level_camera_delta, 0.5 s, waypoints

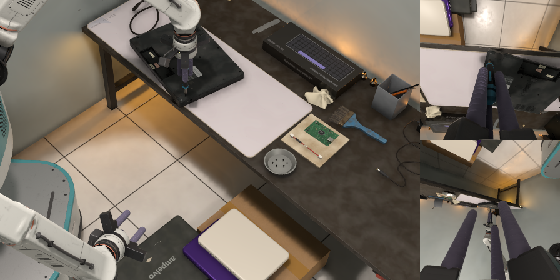R -162 1422 860, 23 57 79, -70 66 -27, 48. L -38 1455 1414, 0 100 0, -87 1 48, 17. Camera 1582, 2 78 62, 100 -3 0

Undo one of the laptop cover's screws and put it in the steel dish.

R500500501 L500493500500486500483
